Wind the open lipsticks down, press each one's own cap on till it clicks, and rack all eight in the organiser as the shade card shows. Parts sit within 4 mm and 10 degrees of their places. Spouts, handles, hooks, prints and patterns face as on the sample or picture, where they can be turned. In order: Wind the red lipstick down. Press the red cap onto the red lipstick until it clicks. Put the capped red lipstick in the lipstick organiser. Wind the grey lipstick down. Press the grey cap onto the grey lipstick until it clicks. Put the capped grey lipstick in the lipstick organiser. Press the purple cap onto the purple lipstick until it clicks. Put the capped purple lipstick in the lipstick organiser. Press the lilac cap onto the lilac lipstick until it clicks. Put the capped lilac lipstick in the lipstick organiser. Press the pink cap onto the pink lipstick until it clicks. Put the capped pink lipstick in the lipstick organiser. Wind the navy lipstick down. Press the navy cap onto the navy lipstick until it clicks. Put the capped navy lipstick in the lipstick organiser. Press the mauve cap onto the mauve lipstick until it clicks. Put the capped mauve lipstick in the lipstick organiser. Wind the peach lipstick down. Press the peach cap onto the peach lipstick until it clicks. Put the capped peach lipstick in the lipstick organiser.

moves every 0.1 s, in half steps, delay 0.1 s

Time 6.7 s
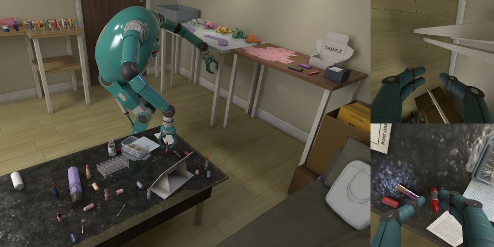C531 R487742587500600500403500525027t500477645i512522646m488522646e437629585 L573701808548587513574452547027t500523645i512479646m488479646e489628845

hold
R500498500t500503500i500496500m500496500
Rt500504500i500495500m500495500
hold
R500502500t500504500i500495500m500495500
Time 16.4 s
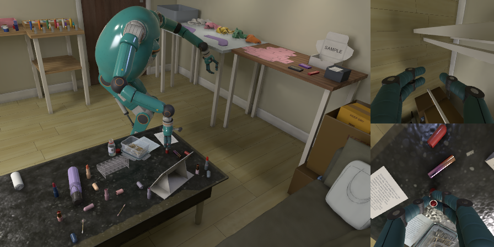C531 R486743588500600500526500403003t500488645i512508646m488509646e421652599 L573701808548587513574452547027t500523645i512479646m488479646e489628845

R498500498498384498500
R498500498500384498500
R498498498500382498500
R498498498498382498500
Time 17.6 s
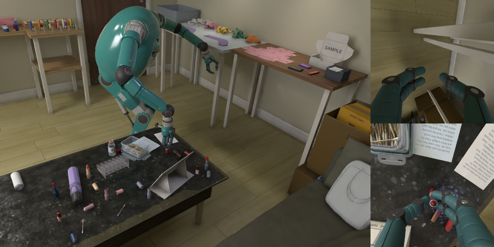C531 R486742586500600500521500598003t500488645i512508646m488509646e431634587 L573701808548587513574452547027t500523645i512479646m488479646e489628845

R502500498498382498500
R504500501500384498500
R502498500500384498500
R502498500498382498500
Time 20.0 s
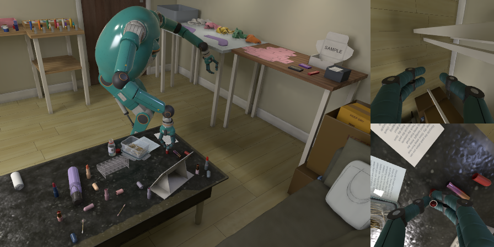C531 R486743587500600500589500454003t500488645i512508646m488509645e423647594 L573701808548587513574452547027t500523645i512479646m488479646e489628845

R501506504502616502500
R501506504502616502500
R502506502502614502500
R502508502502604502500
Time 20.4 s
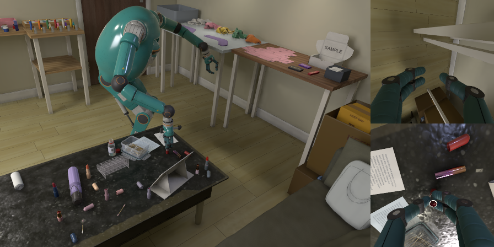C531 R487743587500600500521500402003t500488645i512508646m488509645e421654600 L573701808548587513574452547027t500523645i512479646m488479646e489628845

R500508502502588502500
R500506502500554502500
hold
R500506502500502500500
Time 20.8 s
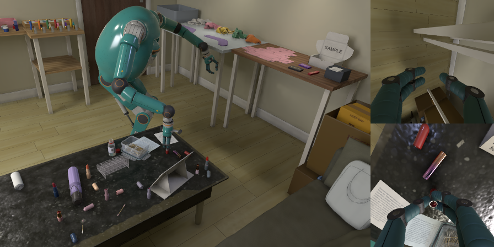C531 R487744587500600500478500402003t500488645i512507645m488509645e420658604 L573701808548587513574452547027t500523645i512479646m488479646e489628845

hold
R500504502
R500502502t500500499i500502500m500501500
Rt500494500i500509501m500508501
R500502500t500490501i500514501m500512501
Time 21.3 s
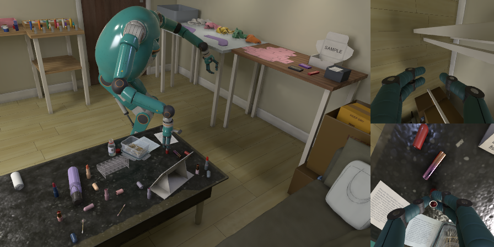C531 R487744588500600500478500403004t500488644i512508645m488510646e420658604 L573701808548587513574452547027t500523645i512479646m488479646e489628845

Rt500490501i500514501m500512501
R502498500i500508501
Rm500503500
Ri500501500
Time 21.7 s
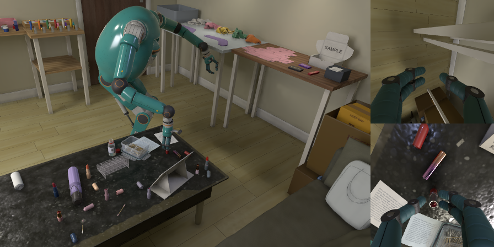C531 R487744588500600500478500402027t500477645i512521647m488522647e420658604 L573701808548587513574452547027t500523645i512479646m488479646e489628845

hold
hold
R500492500 L500492500
R500480500 L500484500
R498460500 L500482500
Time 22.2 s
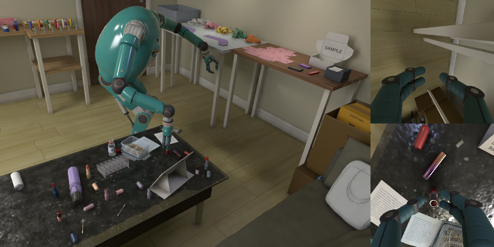C531 R487742588500600500478500402028t500477645i512522647m488522647e419657603 L573699808548586513574452547027t500523645i512479646m488479646e489626846

R498440500 L500486498
R500420500e483464472 L500490498
R500410500
R498404500
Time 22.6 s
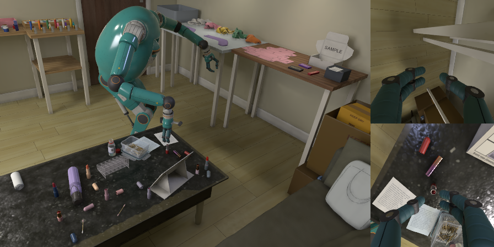C531 R487725588501600500478500402028t500477645i512522647m488522647e415650598 L573697808548587513574452547027t500523645i512479646m488479646e489625846

R498402500
R498402500
R498406500
R498408498
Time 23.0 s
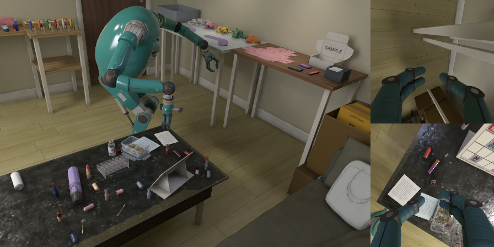C531 R487703588501600500478500402028t500477645i512522647m488522647e413642593 L573697808548587513574452547027t500523645i512479646m488479646e489625846

R498414498
R500434500
R500462500500498502500
R500482500
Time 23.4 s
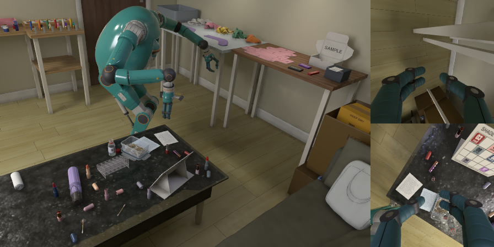C531 R487689588500600500478500402028t500477645i512522647m488522647e413636590 L573697808548587513574452547027t500523645i512479646m488479646e489625846

hold
hold
hold
R500504500 L500504500
R500512500e500510500 L498512502e496524499
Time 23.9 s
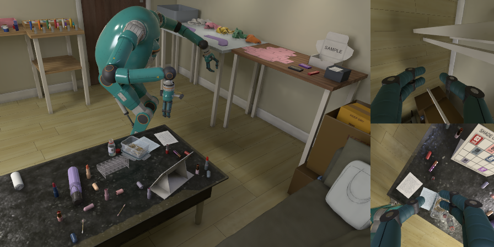C531 R487688588500600500479500402028t500477645i512522647m488522647e413636590 L573698808548586513574452547027t500523645i512479646m488479646e489626846

R498524500e500524500 L498526502e492544498
R498534500e500534500 L496538499500500502500e494554499
R500542500e500542502 L500542500e494558497
R500550500e501544504 L500550502e493564497
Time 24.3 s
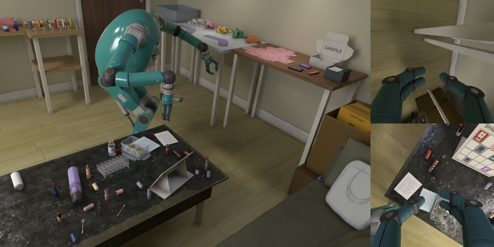C531 R486696588500600500479500402028t500477645i512522647m488522647e413643590 L572706808548587513574452547027t500523645i512479646m488479646e488637846

R500550500e502544502 L500550502e495562495
R500548500e502544502 L500550500e496558497
R500542500500500500500e502542500 L500542500e498552498
R500542500e502540500 L500540500e498550498
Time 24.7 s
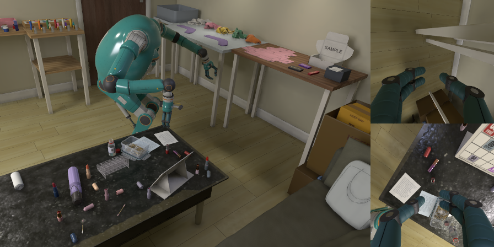C531 R486707588500600500479500402028t500477645i512522647m488522647e413652591 L572716808548587513574452547027t500523645i512479646m488479646e487650845

R500542500e502540502 L500542500e498550498
R500538500e502538500 L502538500e500546498
R500540500e502538500 L500540500e500546500
R500542500e502540500 L500542500e500548500
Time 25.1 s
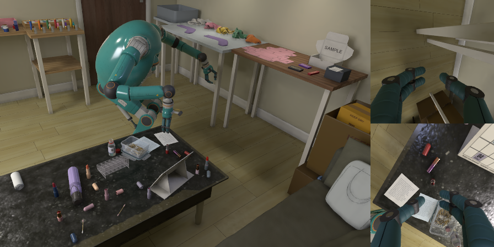C531 R486716588499600500479500402028t500477645i512522647m488522647e413661591 L573725808548587513574452547027t500523645i512479646m488479646e486660845

R502544500e502542502 L500544500e498552498
R500542500e502542502 L500542500e498552498
R500538500e502540500 L500538500e500548500
R500542500e502542500 L502540500e500550500
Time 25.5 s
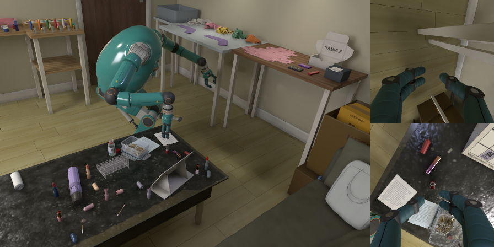C531 R486725588499600500479500402028t500477645i512522647m488522647e413670591 L573735808548587513574452547027t500523645i512479646m488479646e486671845

R500542500e502542502 L502540500e500552500
R500542500e500544502 L500542500e498554498
R500536500e500542502 L500536500e498552500
R500528500e500538500 L500526500e500548502
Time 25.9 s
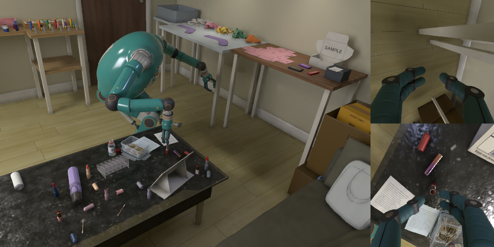C531 R487734588500600500479500402028t500477645i512522647m488522647e413680592 L573744808548587513574452547027t500523645i512479646m488479646e485683845

R500516500e500526500 L502514500e498538502
R502504500500500498500 L502502500500500498500e496520497
hold
hold
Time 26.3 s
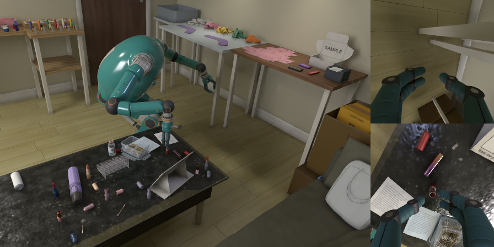C531 R487736588501600500479500402028t500477645i512522647m488522647e413683592 L573745808549586513574452547027t500523645i512479646m488479646e485688845

hold
hold
hold
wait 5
R504500499502490502500
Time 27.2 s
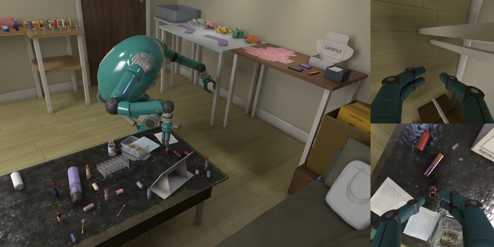C531 R487736588501600500479500402028t500477645i512522647m488522647e413683592 L573745808548586513574452547027t500523645i512479646m488479646e485688845

R511498498504474503500
R523498496506452503500
R529498495509436504500
R536496495513426505500
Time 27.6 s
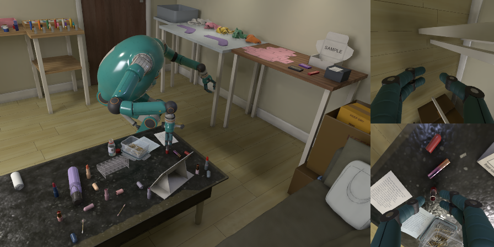C531 R491736587496600504512505401028t500477645i512522647m488522647e419679588 L573745808548586513574452547027t500523645i512479646m488479646e485688845

R537498497514422503500
R537498497515420499500
R538498495517418497500
R538500495519420498500
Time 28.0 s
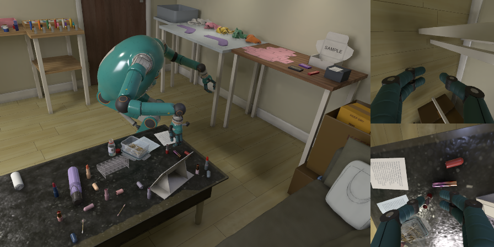C531 R499735586490599512566516426028t500477645i512522647m488522647e431674583 L573745808548586513574452547027t500523645i512479646m488479646e485688845

R535502497519422496500
R535502497522422494500
R535502497522422492500
R537506497524422490500
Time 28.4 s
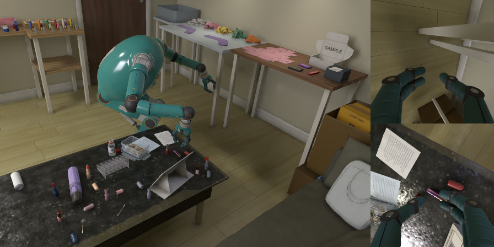C531 R507736586483596520595521479028t500477645i512522647m488522647e444673582 L573745808548587513574452547027t500523645i512479646m488479646e485688845

R538508495524422490500
R536510495527424489500
R535514497527424487500e559508511
R535520499527426485500e559504511
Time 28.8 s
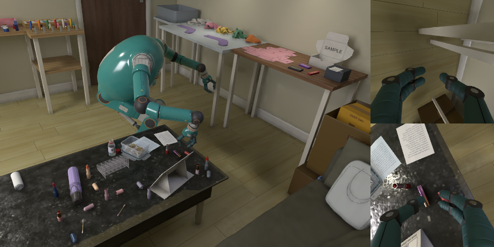C531 R514738585475593527591513539028t500477645i512522647m488522647e457675584 L573745808548587513574452547027t500523645i512479646m488479646e485688845

R533526496527434485500
R523532498520454490500
R513530498510472492500
R504518499
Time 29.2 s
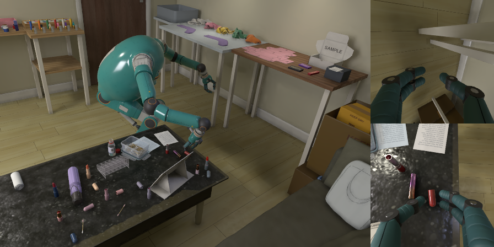C531 R519744584471590531571498570028t500477645i512522647m488522647e467679588 L573745808548587513574452547027t500523645i512479646m488479646e485688845

R500506500500498498500
hold
hold
R500516498
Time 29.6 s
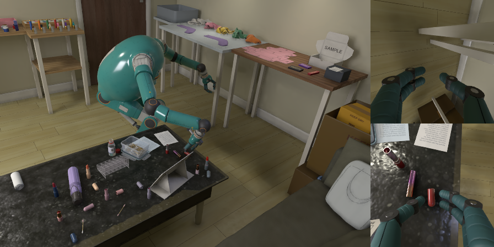C531 R519745584472591531571497571028t500477645i512522647m488522647e467679588 L573745808548586513574452547027t500523645i512479646m488479646e485688845

R501530496500498500500
R500530498
R502522500
R502520500
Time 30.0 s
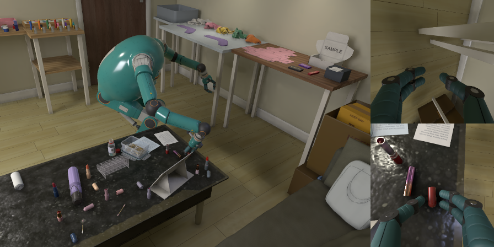C531 R519751584471591531570497571028t500477645i512522647m488522647e468682589 L573745808548587513574452547027t500523645i512479646m488479646e485688845

R500516500
R500510500
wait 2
Rt500505500i500495500m500496501
R498500500
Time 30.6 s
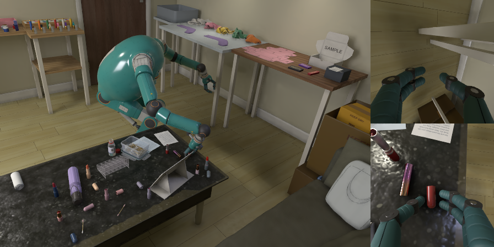C531 R520753584472591531570497572028t500477645i512522647m488521646e469683590 L573745808549586513574452547027t500523645i512479646m488479646e485688845

Rt500505500i500495500
Rt500505500i500495500m500495500
Rt500505500i500495500m500494500
Rt500505500i500495500m500494500
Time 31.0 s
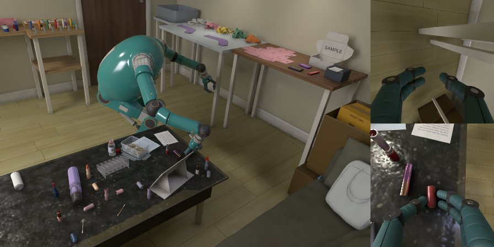C531 R520753584472591531570497571016t500484645i512515647m488517647e469682590 L573745808548587513574452547027t500523645i512479646m488479646e485688845

Rt500505500i500495500m500494500
Rt500499500i500495500m500499500
Rt500502499i500499499m500497499
Rt500506498i500497499m500494498
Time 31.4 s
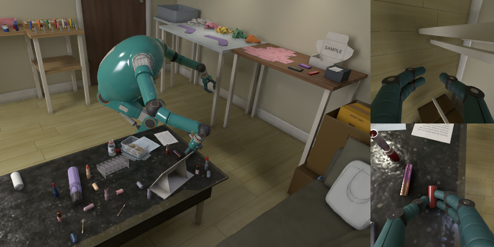C531 R520752584472591531570497571012t500485646i512511647m488515647e469682590 L573745808548586513574452547027t500523645i512479646m488479646e485688845

Rt500508497i500498498m500494498
Ri500497499
Rt500506498
R498502500
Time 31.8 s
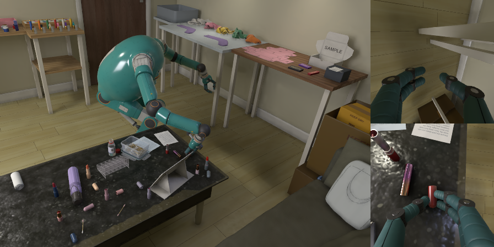C531 R520753584472591531570497571010t500487645i512512646m488515647e469682590 L573745808548586513574452547027t500523645i512479646m488479646e485688845

R498494500
R496482499
R494456499498500498500i500497499m500493498
R490438500496500491500t500506497i500496498
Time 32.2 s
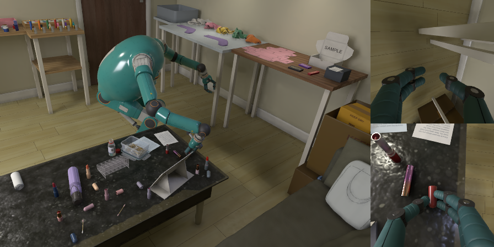C531 R519750584472591531570497571009t500487646i512511646m488515647e466680588 L573745808548587513574452547027t500523645i512479646m488479646e485688845

R480440500491498484500t500507497m500492497
R471454501488496479500
R471462501486496477500
R473470503486496477500
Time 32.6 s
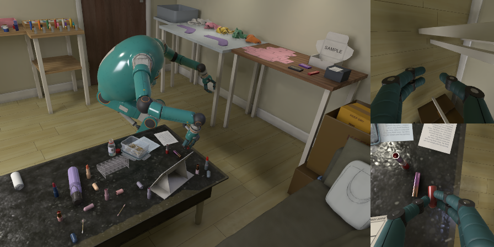C531 R515738584483596523568494574009t500487645i512511646m488515647e450670582 L573745808549586513574452547027t500523645i512479646m488479646e485688845

R471474503486496477500
R469478502484496477500
R463478503481496474500
R455476503478494467500
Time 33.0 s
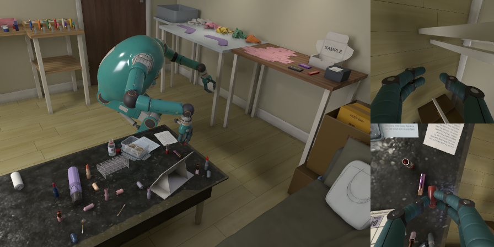C531 R510732585501599510563491577009t500487645i512511646m488515647e432665581 L573745808549586513574452547027t500523645i512479646m488479646e485688845

R446476504471492460500
R440478505464492454500
R438484504462492454500
R442492505464492456500t500508497i500495499m500491497
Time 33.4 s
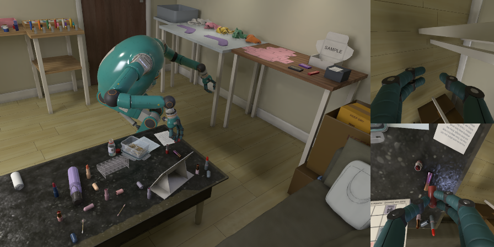C531 R498726585532594488555491583009t500487645i512511646m488515647e401671592 L573745808549586513574452547027t500523645i512479646m488479646e485688845

R448506504467492461500t500507498i500496499m500492497
R456518504470494468500
R471526505480496478500
R485530503490498488500t500507497
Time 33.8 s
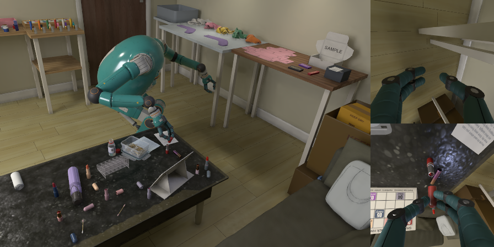C531 R488727586557577471548498588009t500487646i512511646m488515647e380678613 L573745808549586513574452547027t500523645i512479646m488479646e485688845

R494520501
R498508500
R500502500
hold
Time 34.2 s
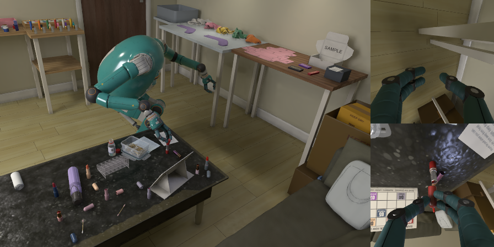C531 R487730586560574469547499588009t500487645i512511646m488515647e379680615 L573745808548587513574452547027t500523645i512479646m488479646e485688845

R502502500498500500500
R503506505494500501500
R504508511491498502500
R502508509
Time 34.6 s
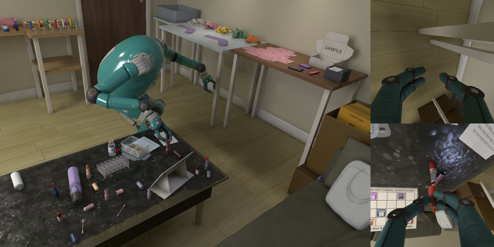C531 R487731587559573467547502588009t500487645i512511646m488515647e380682616 L573745808548586513574452547027t500523645i512479646m488479646e485688845

R499508504498500500500
R498506502
R495504503
R493502503
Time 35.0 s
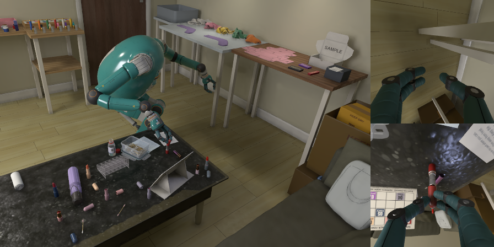C531 R487732588559573466547503588009t500487645i512511646m488515647e379683618 L573745808548586513574452547027t500523645i512479646m488479646e485688845

R493500505498500498500
R495502503495500493500
R495506503494500489500
R496506501494500489500
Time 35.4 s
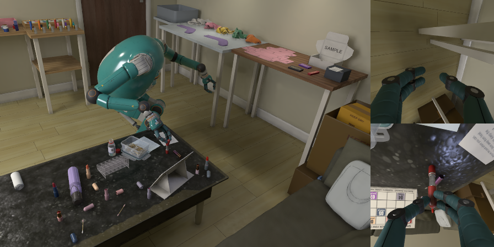C531 R486733589562570464547504588009t500487645i512511646m488515647e377684623 L573745808548587513574452547027t500523645i512479646m488479646e485688845

R498506502494500491500
hold
R500500500498500498500
hold
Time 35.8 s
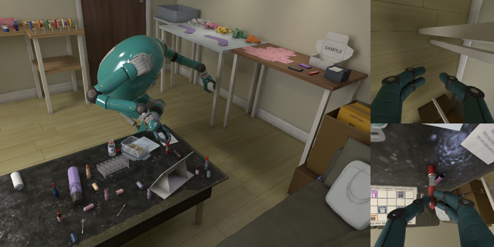C531 R486734589566565462547504588009t500487645i512511646m488515647e376686627 L573745808548587513574452547027t500523645i512479646m488479646e485688845

R498500500
R498502500500500498500
R498510500494502489500
R496518501488502479500
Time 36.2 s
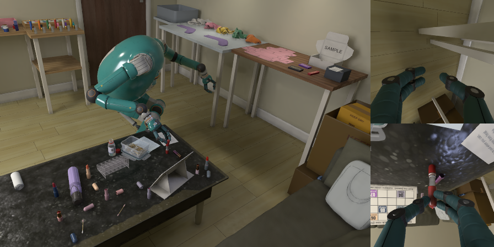C531 R486734589567563462547504588009t500487645i512511646m488515647e375688631 L573745808548587513574452547027t500523645i512479646m488479646e485688845

R495524505488500477500
R495526503489500482500
R498522502494500489500
R500514502497500495500
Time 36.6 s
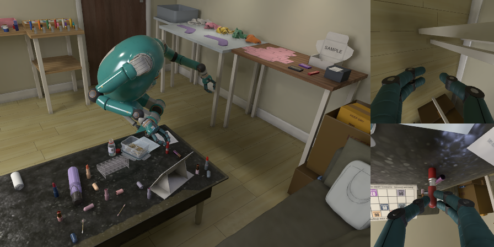C531 R485739589575550457548504588009t500487645i512511646m488515647e374693643 L573745808548586513574452547027t500523645i512479646m488479646e485688845

R500508502
hold
hold
hold
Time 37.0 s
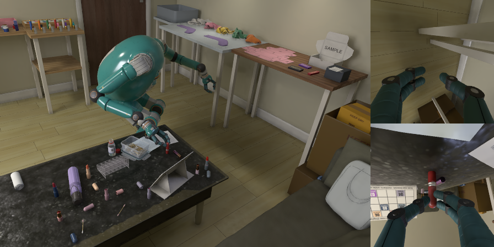C531 R485740590576548456548504588009t500487645i512511646m488515647e374694644 L573745808548586513574452547027t500523645i512479646m488479646e485688845

Rt500505498i500497499m500494498
R498498500t500502499i500499499m500498499
Rt500499500i500501500m500501500
Rt500498500i500502500m500502500
Rt500497500i500504500m500503500
